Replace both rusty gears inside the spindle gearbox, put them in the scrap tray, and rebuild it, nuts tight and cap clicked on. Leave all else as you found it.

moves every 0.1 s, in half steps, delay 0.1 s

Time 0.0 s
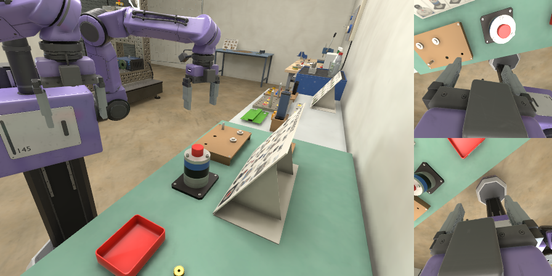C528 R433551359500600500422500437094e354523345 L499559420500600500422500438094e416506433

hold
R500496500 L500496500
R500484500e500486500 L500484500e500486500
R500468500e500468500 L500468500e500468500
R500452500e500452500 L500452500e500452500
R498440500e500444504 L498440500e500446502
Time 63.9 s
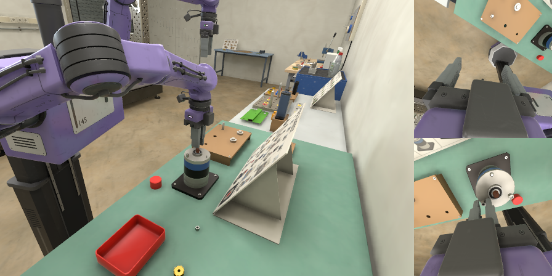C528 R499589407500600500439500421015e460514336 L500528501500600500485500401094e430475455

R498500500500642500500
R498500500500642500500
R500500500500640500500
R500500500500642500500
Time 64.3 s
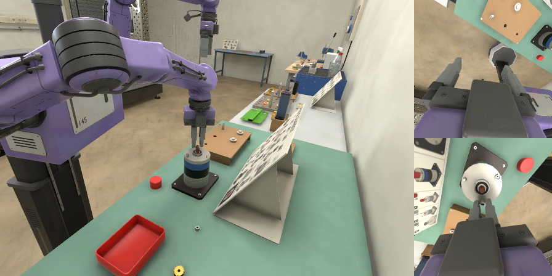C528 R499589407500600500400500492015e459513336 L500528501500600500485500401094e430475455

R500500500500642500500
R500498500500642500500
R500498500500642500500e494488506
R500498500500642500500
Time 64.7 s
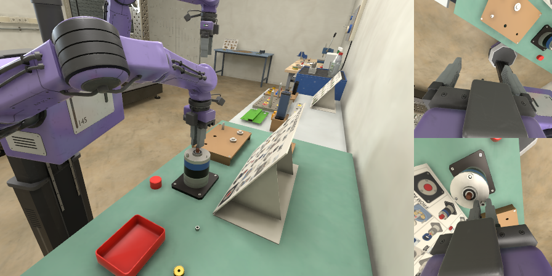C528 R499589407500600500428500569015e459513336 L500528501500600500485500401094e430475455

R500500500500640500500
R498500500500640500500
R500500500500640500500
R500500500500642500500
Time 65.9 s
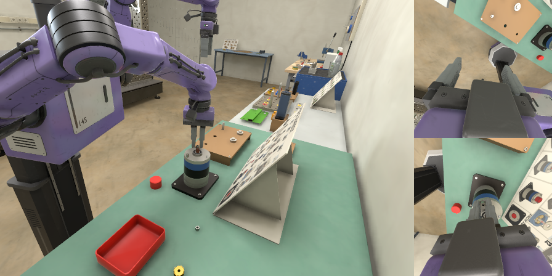C528 R499590407500600500599500489015e457508339 L500528501500600500485500401094e430475455

R500506500500542500485
R500502500
hold
hold
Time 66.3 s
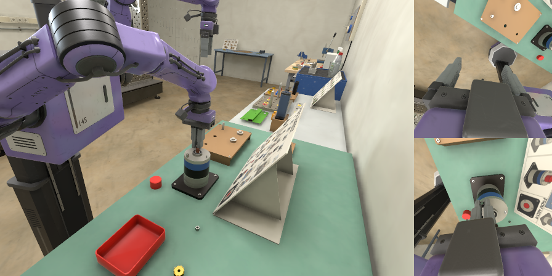C528 R499591407500600500593500463009e457508340 L500528501500600500485500401094e430475455

R498502500500492500500
R498502500500452500500
R498500500500404500500
R500500500500370500500
R500500500500356500500
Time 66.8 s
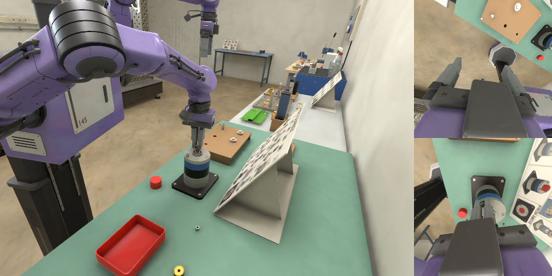C528 R499591407500600500599500485009e457508339 L500528501500600500485500401094e430475455

R500500500500354500500
R500500500500352500500
R500500500500352500500
R500500500500352500500e502504498
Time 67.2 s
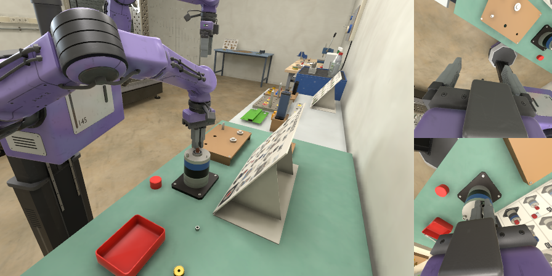C528 R499591407500600500576500565009e458511338 L500528501500600500485500401094e430475455

R500500500500354500500
R500502500500352500500
R500500500500352500500
R500500500500352500500
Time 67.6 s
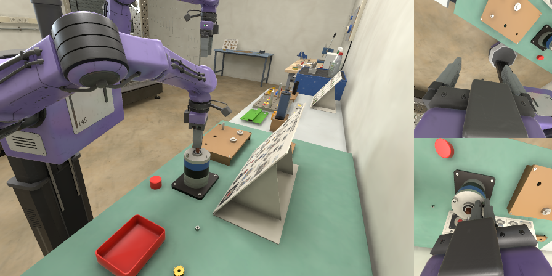C528 R499590407500600500499500600009e459511337 L500528501500600500485500401094e430475455

R500500500500354500500
R500500500502354500500
R500500502502352500500
R500502502500352500500
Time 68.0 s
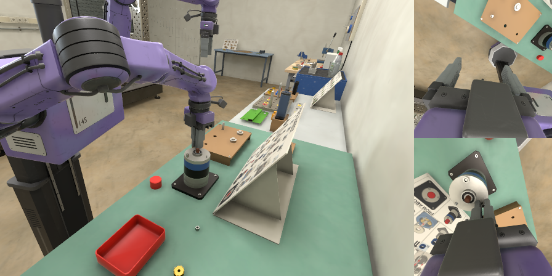C528 R499590407500600500423500564009e459513336 L500528501500600500485500401094e430475455

R500500502500352500500
R500500502500352500500e500500500
R500500502500352500500
R500500502500352500500
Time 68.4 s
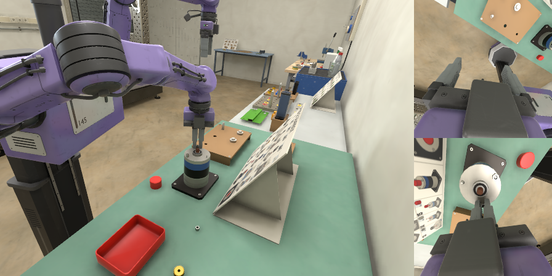C528 R499590407500600500402500482009e460514336 L500528501500600500485500401094e430475455

R498500502500354500500
R498500502500354500500
R498500500500352502500
R498500500500360502500
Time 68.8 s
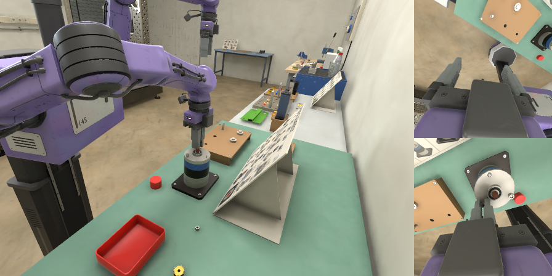C528 R499590407501600500451501413009e460514335 L500528501500600500485500401094e430475455

R498502500500400500500
R498502500500448500500
hold
hold
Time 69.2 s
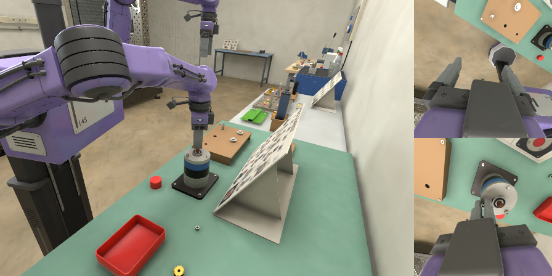C528 R499590407500600500513500401009e460515335 L500528501500600500485500401094e430475455

hold
hold
R498502500500500500510
R498502500500500500506
hold
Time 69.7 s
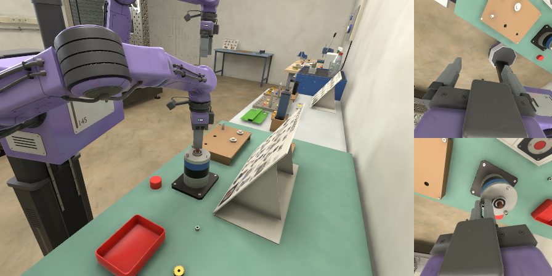C528 R499590407500600500515500401009e460515335 L500528501500600500485500401094e430475455

hold
R500496500500518500500
R500490500500548500500
R500488500500582500500
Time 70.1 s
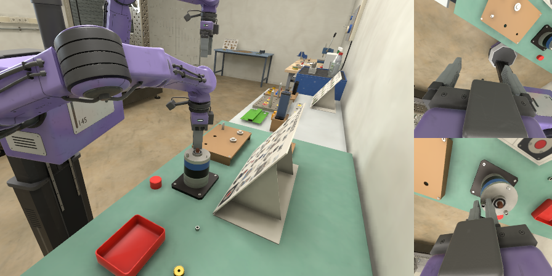C528 R499591407500600500513500401015e460515335 L500528501500600500485500401094e430475455

R500492500500612500500e496490506
R500496500500630500500e496490506
R500500500500638500500
R500500500500640500500
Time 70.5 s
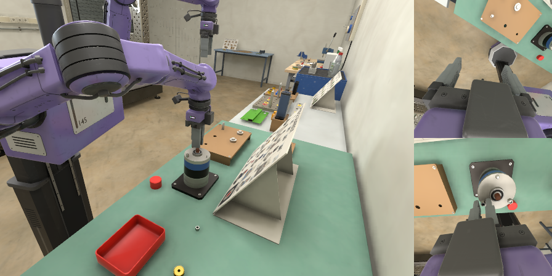C528 R499589407500600500456500410015e459514336 L500528501500600500485500401094e430475455

R500500500500642500500
R500500500502642500500
R500500500502642500500
R500500500500642500500e496492504
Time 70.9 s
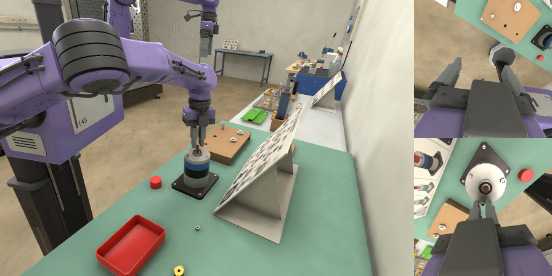C528 R499589407500600500408500462015e459513336 L500528501500600500485500401094e430475455

R500500500500642500500
R500500500500642500500
R500500500500640500500
R500500498500640500500
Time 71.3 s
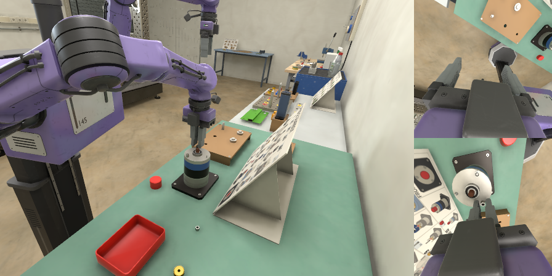C528 R499589407500600500415500553015e459512336 L500528501500600500485500401094e430475455

R500500498500640500500
R500500500500642500500e494488506
R500500500500642500500
R500498500500642500500
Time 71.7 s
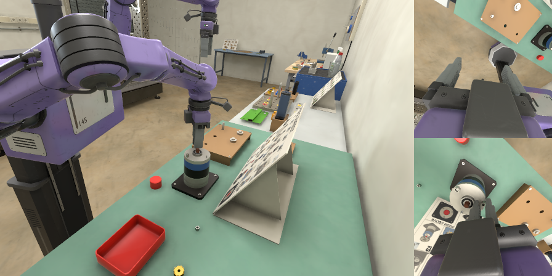C528 R499589407500600500482500598015e458512337 L500528501500600500485500401094e430475455

R498498500500642500500
R498500500500642500500
R500500500500642500500
R500500500500642500500
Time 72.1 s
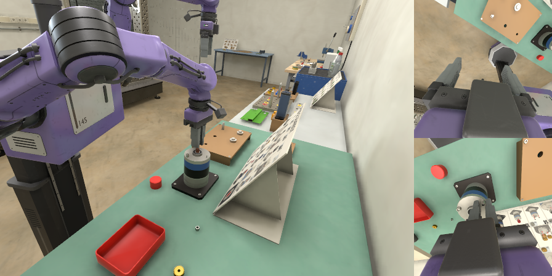C528 R499589407500600500561500579015e458510338 L500528501500600500485500401094e430475455

R500500500500640500500e494486510
R500502500500636500500
R500508500500630500500
R500508500500602500500
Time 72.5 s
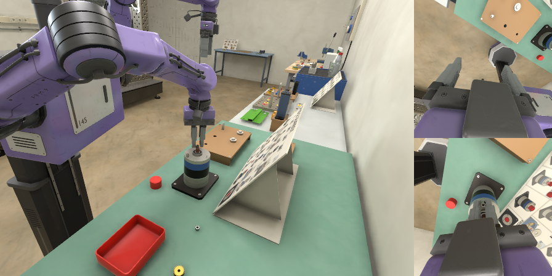C528 R499589407500600500600500508015e457508339 L500528501500600500485500401094e430475455

R500506500500562500500
R500502500500526500485
hold
hold
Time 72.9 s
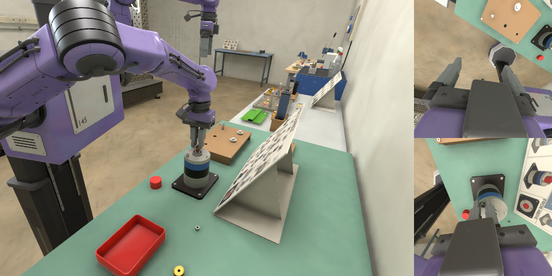C528 R499590407500600500593500463013e457507340 L500528501500600500485500401094e430475455

hold
R498500500502474500500
R498500500502428500500
R498500500500384500500
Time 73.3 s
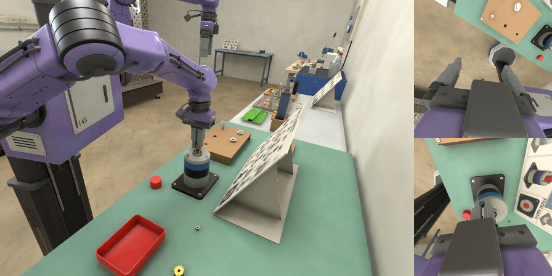C528 R499590407500600500593500463009e457507340 L500528501500600500485500401094e430475455

R498500500500362500500
R500500500500354500500
R500500500500354500500
R500500500500352500500e502506496
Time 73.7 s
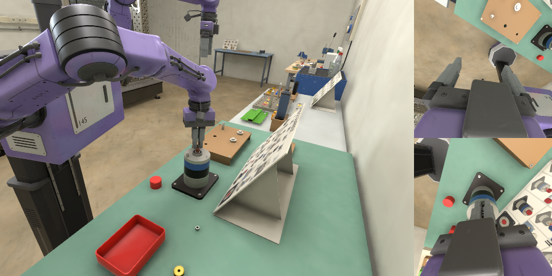C528 R499590407500600500593500537009e458509338 L500528501500600500485500401094e430475455

R500500500500354500500
R500500500500352500500
R500500500500352500500
R500500500500352500500
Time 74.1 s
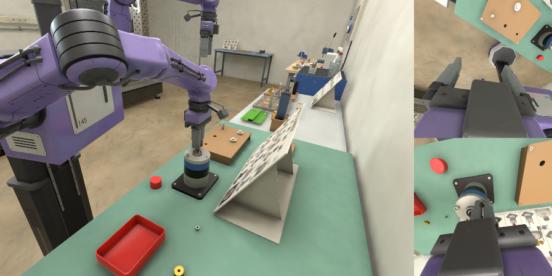C528 R499590407500600500531500595009e458511338 L500528501500600500485500401094e430475455

R500500500500352500500
R500500500500354500500
R500500500500354500500
R500500502500352500500
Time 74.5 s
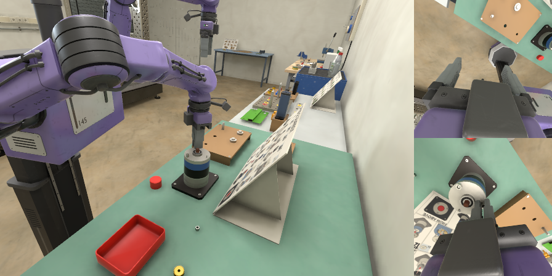C528 R499590407500600500447500585009e459512337 L500528501500600500485500401094e430475455

R500500502500352500500e500502498
R500500502502352500500
R500500502502352500500
R500500502500352500500
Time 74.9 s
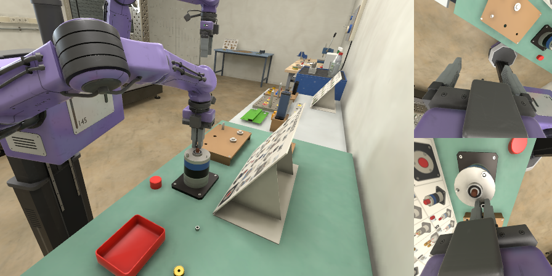C528 R499590407500600500401500514009e459513336 L500528501500600500485500401094e430475455

R500500502500352500500
R498500502500354500500
R498500502500354500500
R498500502500352500500
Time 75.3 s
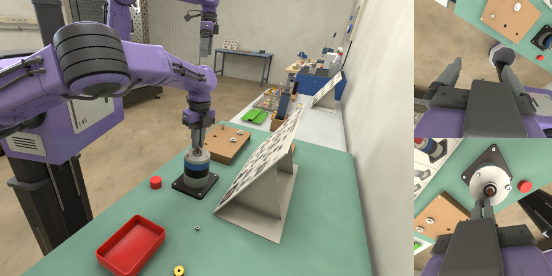C528 R499590407500600500425500433009e460514336 L500528501500600500485500401094e430475455

R498500502500352500500
R498500502500378500500e500498502
R498500500500426500500
R498500500500468502500
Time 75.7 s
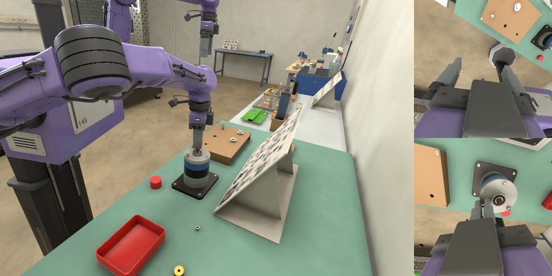C528 R499590407501600500500500400009e460515335 L500528501500600500485500401094e430475455

hold
hold
R498500500500500500500
R498500500500500500510
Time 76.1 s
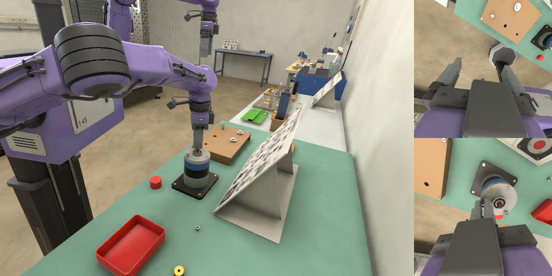C528 R499590407500600500514500401009e460514336 L500528501500600500485500401094e430475455

R498500500500500500506
R500500500500504500500
R500496500500530500500
R500492500500564500500
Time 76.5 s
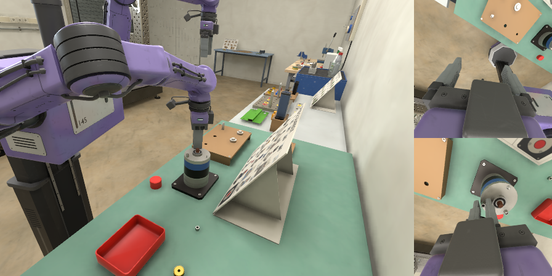C528 R499590407500600500514500401015e460514335 L500528501500600500485500401094e430475455

R500492500500600500500
R500494500500622500500
R500498500500634500500
R500500500500640500500
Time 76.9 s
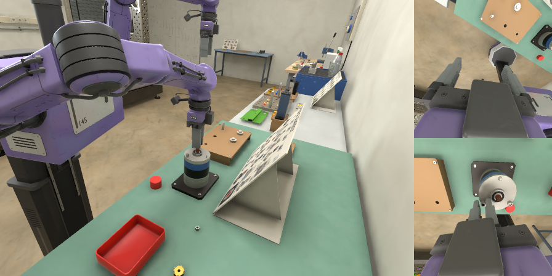C528 R499589407500600500475500403015e460514336 L500528501500600500485500401094e430475455

R500500500500642500500e496494502
R500500500502642500500
R500500500502642500500
R500500500500642500500
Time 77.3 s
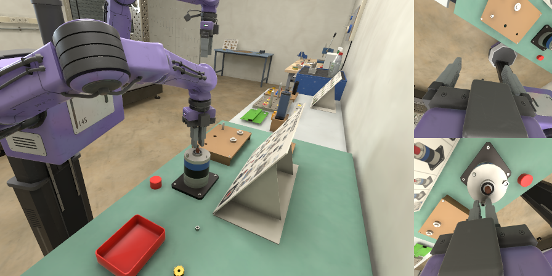C528 R499589407500600500407500462015e459513336 L500528501500600500485500401094e430475455

R500498500500642500500
R500498500500640500500e496490506
R500500500500640500500
R498500500500640500500
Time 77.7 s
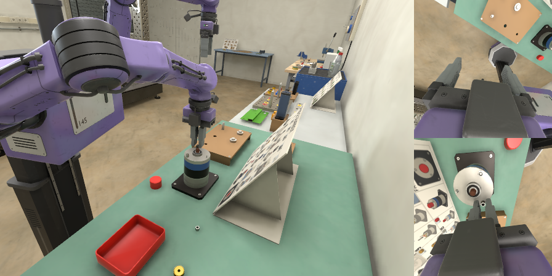C528 R499589407500600500410500544015e459513336 L500528501500600500485500401094e430475455

R498500500500642500500
R500500500500642500500
R500500500500642500500
R500500500500642500500e496488506
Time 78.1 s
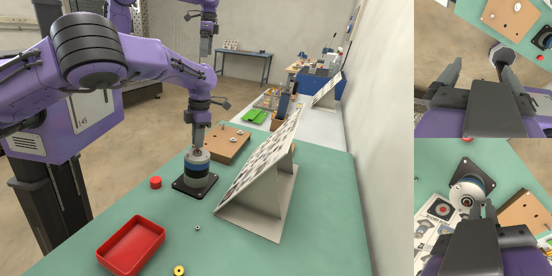C528 R499589407500600500472500596015e458511337 L500528501500600500485500401094e430475455

R500500500500642500500
R500500500500642500500
R500500500500642500500
R500498498500640500500
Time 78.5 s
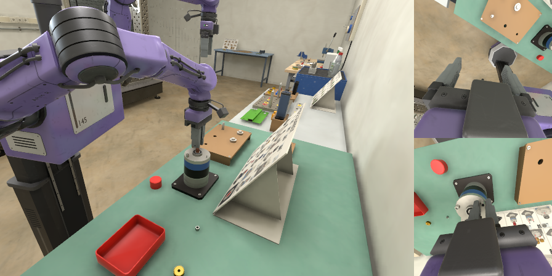C528 R499589407500600500553500585015e458510338 L500528501500600500485500401094e430475455

R500498498500640500500
R498500500500640500500e492486510
R500504500500634500500
R500508500500620500500
